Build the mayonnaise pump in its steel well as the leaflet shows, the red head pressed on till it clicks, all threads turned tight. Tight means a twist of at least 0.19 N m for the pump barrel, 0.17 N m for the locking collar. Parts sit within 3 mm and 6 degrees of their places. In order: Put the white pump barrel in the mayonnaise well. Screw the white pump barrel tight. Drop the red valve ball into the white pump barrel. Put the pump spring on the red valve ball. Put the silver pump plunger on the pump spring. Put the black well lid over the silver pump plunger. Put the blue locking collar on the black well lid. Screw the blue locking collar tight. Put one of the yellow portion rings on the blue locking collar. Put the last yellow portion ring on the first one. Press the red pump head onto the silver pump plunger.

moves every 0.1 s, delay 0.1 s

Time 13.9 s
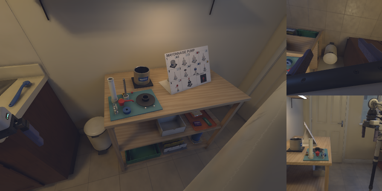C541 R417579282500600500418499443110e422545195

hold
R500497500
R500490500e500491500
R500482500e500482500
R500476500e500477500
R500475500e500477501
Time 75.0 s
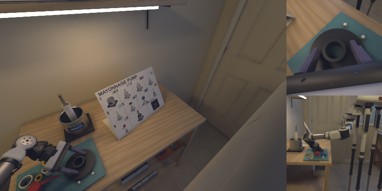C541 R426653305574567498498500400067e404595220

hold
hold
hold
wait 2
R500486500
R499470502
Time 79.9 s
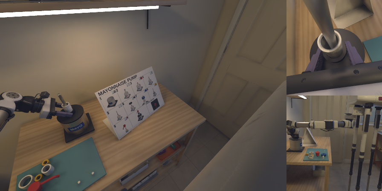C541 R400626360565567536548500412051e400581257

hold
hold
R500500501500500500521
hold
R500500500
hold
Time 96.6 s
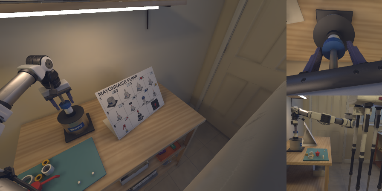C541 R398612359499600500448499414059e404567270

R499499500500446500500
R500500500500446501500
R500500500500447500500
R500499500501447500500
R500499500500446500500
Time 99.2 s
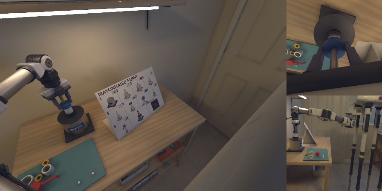C541 R398611359500600499548501588049e406559269

R500500499500517500500
R500500499500533500500
R500500499500545500500
R500500499500552500500
R500500499500554500500
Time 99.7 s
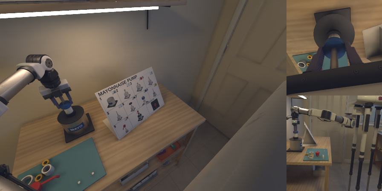C541 R398611359499600499590501543049e406561269

R500500499500555500500
R500500499500555500500
R499500499500555500500
R499501499499555500500
R499501499499554500500
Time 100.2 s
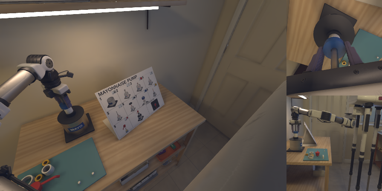C541 R398611359499600499578501438049e405563270

R499501499500554500500
R499501499500554500500
R499501499499554500500
R499501499500555500500
R499501499500555500500
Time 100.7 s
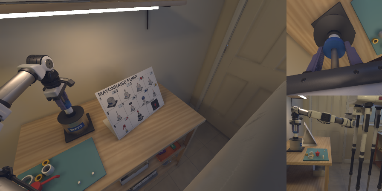C541 R398611359499600500489500401049e404566269

R499501500499554500500
R499501500500554500500
R499501500500553500500
R499501500500548501500
R499501499500541500500
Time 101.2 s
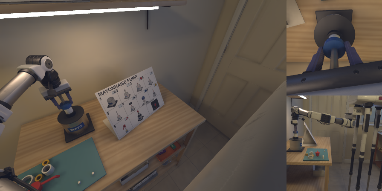C541 R398611359499600501413500451049e404567270

R499501500500524500500
R500501500500508501500
hold
R499501500500500500500
hold
hold
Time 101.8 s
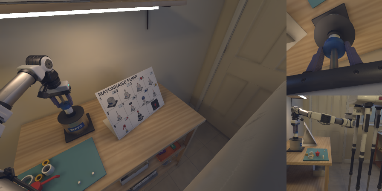C541 R398611359499600501407500464049e404568270

R499501500500500500510
hold
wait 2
R500500500
hold
R501499500500497500500
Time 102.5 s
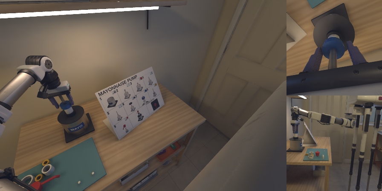C541 R398612359499600501407500464059e404568269

R501500500500483500500
R500500500500467500500
R500500500500456500500
R500499500500449500500e501498501
R500500500500446500500
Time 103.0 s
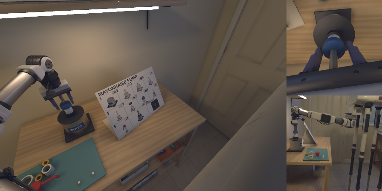C541 R398612359499600500437500422059e404567269

R500500500500446500500
R500500500500446500500
R500500500500446500500
R500500500500446500500
R500500500500446500500e500499501
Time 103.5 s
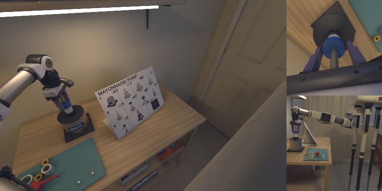C541 R398611359498600500533500406059e405564270

R500500500500446500500
R500500500500446500500
R500500500500446500500
R500500500500446500500
R500500500500446500500
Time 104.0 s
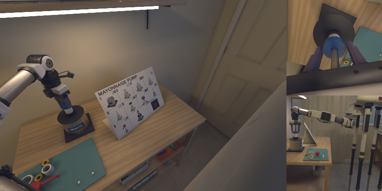C541 R398611359499600499597501477059e405562270

R500500500500446500500
R500500500500446500500
R500499500500447500500
R500499500500452501500
R500500500500460501500
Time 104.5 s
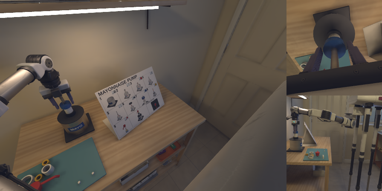C541 R398611359500600499572501569059e406559270

R500500500500476500500
R500500500500491500500
hold
hold
R500500500500501500479
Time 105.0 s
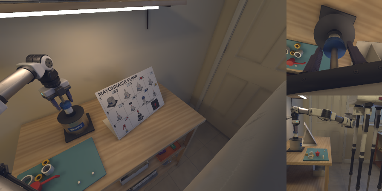C541 R398611359500600499548501588059e406558269

hold
hold
hold
hold
hold
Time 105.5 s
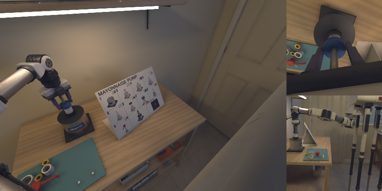C541 R398611359500600499549501587049e406558269

R500500499500503500500
R500501499500517500500
R500501500500534500500
R500501500500547500500
R500501499500554500500
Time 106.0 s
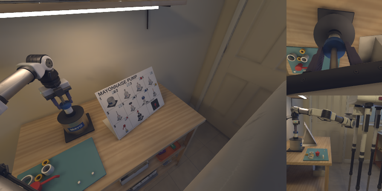C541 R398611359499600499575501566049e406560270

R500501499500557500500
R500501499500557500500
R500501499499557500500
R499501499499557500500
R499501499499557500500
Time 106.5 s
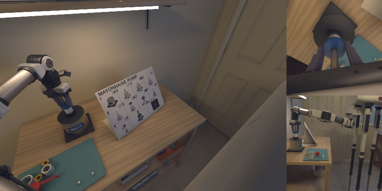C541 R398611359498600499594501467049e405563270

R500501499500557500500
R500501499500557500500
R500501499499556500500
R499501499499551500500
R499501499499544500500
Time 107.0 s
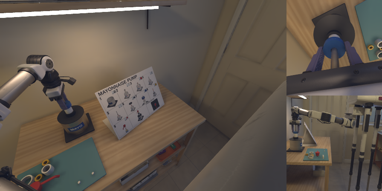C541 R398611359498600500518501402049e404565269

R499501499499531500500
R500501499499520500500
R500501499499516500500
R499501499499515500500
R499501499499514500500
